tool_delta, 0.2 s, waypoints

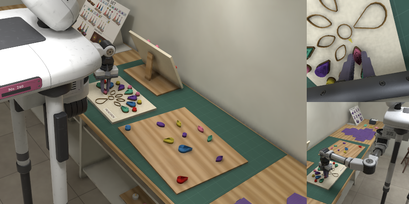R -127 1006 1592, 0 100 0, -92 0 -40, 17. Base. Camera 1843, 6 55 83, 99 -11 0

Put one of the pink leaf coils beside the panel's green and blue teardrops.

R500500501500500500496 B500500500
